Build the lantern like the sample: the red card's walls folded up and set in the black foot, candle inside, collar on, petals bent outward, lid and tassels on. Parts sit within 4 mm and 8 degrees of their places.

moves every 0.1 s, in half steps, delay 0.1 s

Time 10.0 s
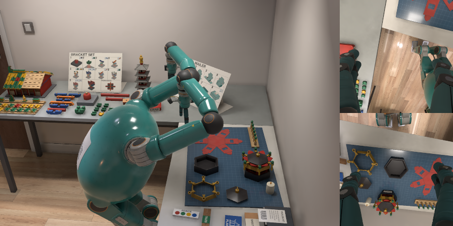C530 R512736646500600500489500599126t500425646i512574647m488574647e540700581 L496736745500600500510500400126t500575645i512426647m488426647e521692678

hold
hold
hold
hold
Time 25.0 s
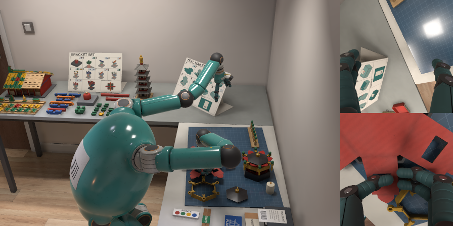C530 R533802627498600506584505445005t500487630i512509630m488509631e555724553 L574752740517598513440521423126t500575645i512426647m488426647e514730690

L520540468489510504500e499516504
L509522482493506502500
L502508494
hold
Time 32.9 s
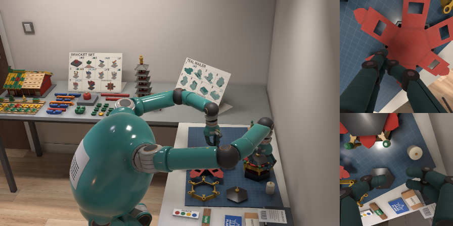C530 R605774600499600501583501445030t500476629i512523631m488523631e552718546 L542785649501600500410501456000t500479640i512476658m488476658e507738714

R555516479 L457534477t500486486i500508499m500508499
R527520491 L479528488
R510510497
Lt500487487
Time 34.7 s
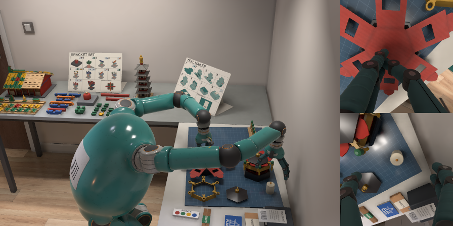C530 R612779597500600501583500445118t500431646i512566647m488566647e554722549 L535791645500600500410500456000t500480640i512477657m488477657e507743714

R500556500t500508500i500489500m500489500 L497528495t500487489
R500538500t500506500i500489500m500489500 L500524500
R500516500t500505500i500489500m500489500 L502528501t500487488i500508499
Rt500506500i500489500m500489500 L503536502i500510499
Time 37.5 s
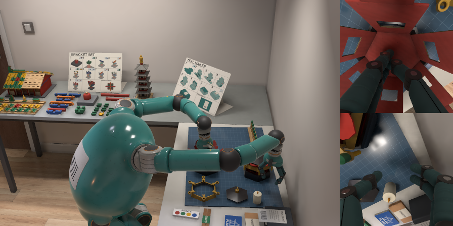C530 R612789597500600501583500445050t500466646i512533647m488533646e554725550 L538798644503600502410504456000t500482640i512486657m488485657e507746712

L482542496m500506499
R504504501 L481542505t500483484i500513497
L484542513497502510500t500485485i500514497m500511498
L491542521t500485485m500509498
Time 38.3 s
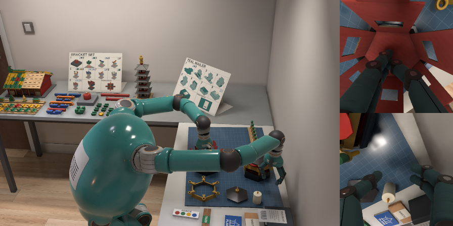C530 R613789597500600501583500445050t500466646i512533647m488533646e554726550 L537798645504600501410504458000t500483640i512485657m488485657e506747714

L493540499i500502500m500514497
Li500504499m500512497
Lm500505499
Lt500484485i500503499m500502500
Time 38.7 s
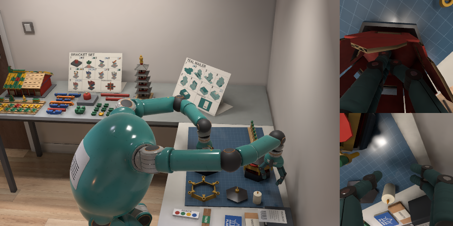C530 R613789597500600501583500445050t500466646i512533647m488533646e554725550 L536802645501600501410501457000t500481640i512482657m488485657e506748713

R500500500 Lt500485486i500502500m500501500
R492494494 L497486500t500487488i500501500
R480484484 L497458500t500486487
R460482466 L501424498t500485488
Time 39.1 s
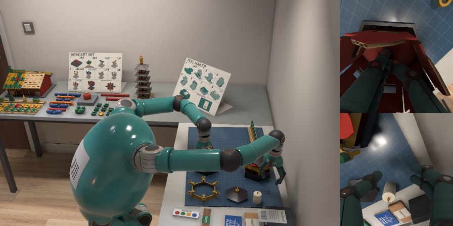C530 R611788595500600500583500445050t500466646i512533647m488533646e553724547 L536798645500600500410500457000t500482640i512481657m488481657e507746714

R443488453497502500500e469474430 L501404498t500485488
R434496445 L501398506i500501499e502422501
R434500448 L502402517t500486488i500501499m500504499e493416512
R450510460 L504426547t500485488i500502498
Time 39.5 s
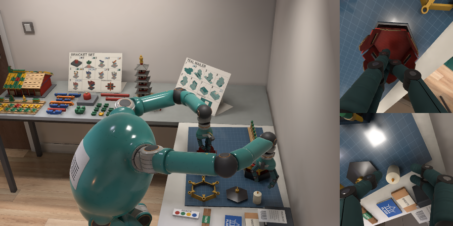C530 R598786585501600499583499444050t500466646i512533647m488533646e546720531 L536777646500600501410501457000t500481640i512480657m488481657e507731714

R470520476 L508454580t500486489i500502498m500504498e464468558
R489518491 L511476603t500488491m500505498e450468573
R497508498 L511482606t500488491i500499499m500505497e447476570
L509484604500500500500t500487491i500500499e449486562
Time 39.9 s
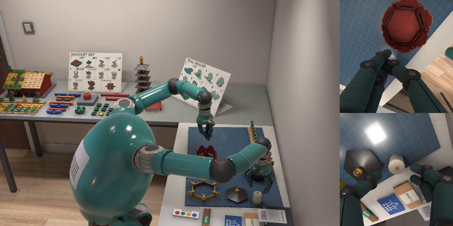C530 R594789582500600499583500444050t500466646i512533647m488533646e544720527 L539770666500600500410500457000t500480640i512482656m488480657e497724727

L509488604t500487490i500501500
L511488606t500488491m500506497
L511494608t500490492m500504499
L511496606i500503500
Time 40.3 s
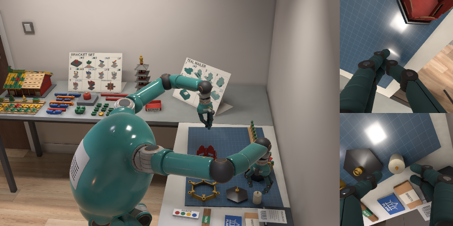C530 R594789581500600499583500444050t500466646i512533647m488533646e544720527 L541767688500600500410500457000t500477639i512480656m488482655e487724739

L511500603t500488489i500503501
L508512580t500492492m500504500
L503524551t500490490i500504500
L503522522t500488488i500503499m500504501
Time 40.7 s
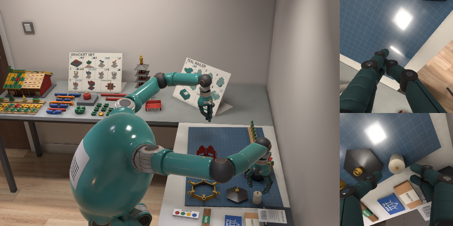C530 R594789581500600499583500444050t500466646i512533647m488533646e544720527 L543769705500600500410500457000t500477639i512478657m488482656e480726744

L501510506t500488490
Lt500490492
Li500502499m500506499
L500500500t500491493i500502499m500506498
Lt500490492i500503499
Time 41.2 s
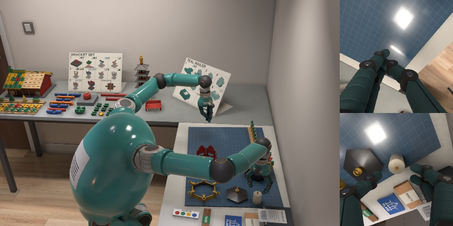C530 R594789581500600499583500444050t500466646i512533647m488533646e544720527 L543771706500600500410500457000t500477639i512480656m488480657e479727745

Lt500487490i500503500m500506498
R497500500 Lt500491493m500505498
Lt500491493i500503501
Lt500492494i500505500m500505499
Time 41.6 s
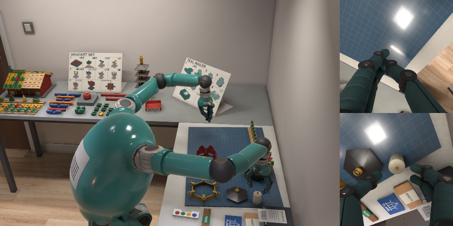C530 R594789581500600499583500444050t500466646i512533647m488533646e543720527 L543771706500600500410500457000t500476639i512478656m488481655e479727745

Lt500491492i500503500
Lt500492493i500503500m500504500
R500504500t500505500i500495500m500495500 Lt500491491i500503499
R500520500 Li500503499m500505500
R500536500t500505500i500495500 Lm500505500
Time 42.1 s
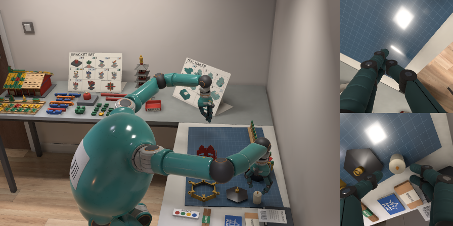C530 R594790581500600499583500444044t500469646i512530647m488530646e544720527 L543771706500600500410500457000t500477639i512478657m488481656e479727745

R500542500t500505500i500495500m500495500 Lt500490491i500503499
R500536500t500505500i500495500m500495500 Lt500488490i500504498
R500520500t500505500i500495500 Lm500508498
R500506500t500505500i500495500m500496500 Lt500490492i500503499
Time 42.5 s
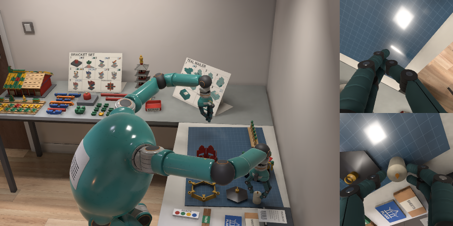C530 R594798581500600499583500444033t500474646i512525647m488525646e544723527 L543771706500600500410500457000t500476639i512480655m488480656e479727745

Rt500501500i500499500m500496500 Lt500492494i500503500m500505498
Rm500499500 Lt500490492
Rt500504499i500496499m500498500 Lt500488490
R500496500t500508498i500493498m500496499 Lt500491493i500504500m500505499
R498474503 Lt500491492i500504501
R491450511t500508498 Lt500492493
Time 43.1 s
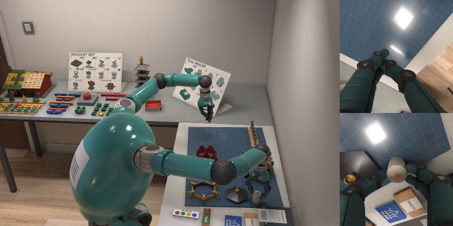C530 R594795582500600499583500444031t500476646i512524647m488523647e544722527 L543771706500600500410500457000t500475639i512478656m488480655e479727745

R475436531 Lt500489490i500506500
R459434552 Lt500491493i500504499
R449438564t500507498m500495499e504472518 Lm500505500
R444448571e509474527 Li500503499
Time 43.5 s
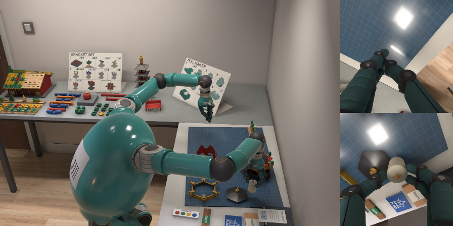C530 R586782591500600499583500444031t500476646i512524647m488523647e544717529 L543771706500600500410500457000t500475639i512477657m488480655e479727745

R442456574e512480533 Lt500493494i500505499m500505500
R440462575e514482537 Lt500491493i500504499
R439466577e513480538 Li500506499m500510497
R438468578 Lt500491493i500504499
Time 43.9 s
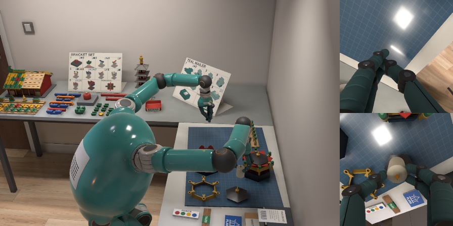C530 R573773607500600499583499444031t500476646i512524647m488523647e547713537 L543771706500600500410500457000t500475639i512478656m488480656e479726745

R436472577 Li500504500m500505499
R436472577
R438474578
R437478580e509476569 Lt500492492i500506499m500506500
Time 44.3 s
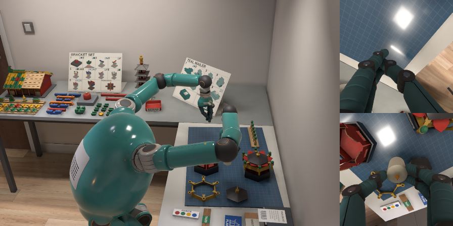C530 R559767624500600499583499444031t500476646i512524647m488523647e550709549 L543771706500600500410500457000t500475639i512477657m488480656e480727745

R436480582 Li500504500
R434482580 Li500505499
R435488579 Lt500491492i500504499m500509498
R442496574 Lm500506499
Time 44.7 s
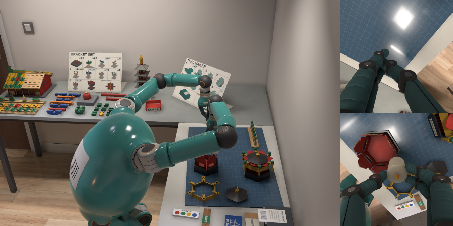C530 R545764641500600498583499444031t500476646i512524647m488523647e551705566 L543771706500600500410500457000t500476639i512479656m488480656e480727745

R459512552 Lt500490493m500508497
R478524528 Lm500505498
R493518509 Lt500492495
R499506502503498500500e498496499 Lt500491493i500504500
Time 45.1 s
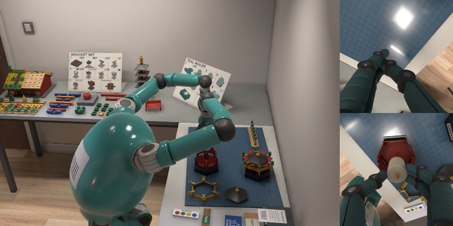C530 R539767648500600498583499444031t500476646i512524647m488523647e552706575 L543771706500600500410500457000t500475639i512478656m488480655e480727745

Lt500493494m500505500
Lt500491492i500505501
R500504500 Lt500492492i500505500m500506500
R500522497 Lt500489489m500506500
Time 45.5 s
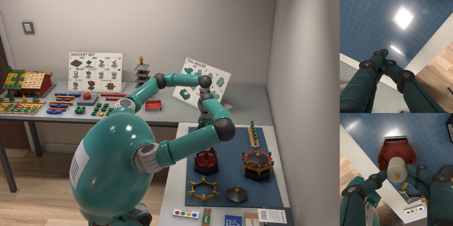C530 R539767648500600500583500444031t500476646i512524647m488523647e551706574 L543771706500600500410500457000t500475639i512476657m488480656e479727745

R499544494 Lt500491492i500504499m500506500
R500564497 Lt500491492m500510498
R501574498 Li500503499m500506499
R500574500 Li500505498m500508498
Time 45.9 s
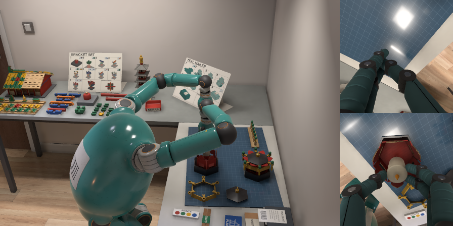C530 R539780648500600499583500445031t500476646i512524647m488523647e554712574 L543771706500600500410500457000t500476639i512478657m488480656e479727745

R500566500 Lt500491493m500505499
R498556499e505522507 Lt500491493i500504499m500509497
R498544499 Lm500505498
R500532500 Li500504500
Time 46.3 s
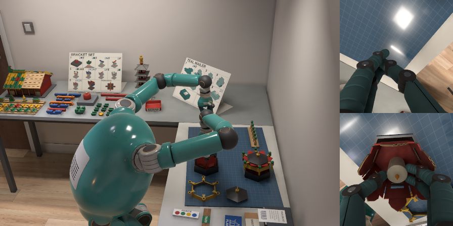C530 R539792647500600500583500445031t500476646i512524647m488523647e555717576 L543771706500600500410500457000t500475639i512478656m488481655e480727745

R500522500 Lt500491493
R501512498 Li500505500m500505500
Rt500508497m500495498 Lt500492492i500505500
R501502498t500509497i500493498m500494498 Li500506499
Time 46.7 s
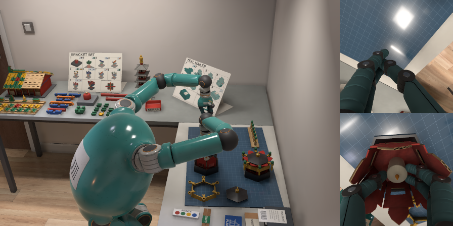C530 R539795648500600500583499444030t500476646i512524647m488523647e555719576 L543771706500600500410500457000t500475639i512477656m488480656e479727745

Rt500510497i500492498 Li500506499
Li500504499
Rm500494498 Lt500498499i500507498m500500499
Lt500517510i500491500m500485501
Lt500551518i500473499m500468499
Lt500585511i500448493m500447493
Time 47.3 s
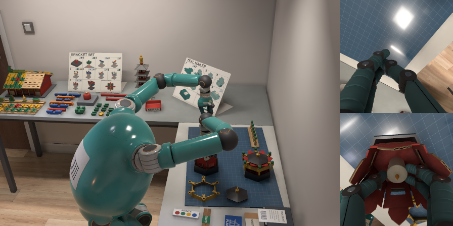C530 R539795648501600499583499444030t500476645i512524647m488523646e555719576 L543771706500600500410500457000t500477640i512478656m488478656e480727745

Lt500586501i500449491m500458493
Li500467491m500469491
Lm500486494
Lt500515494i500496498
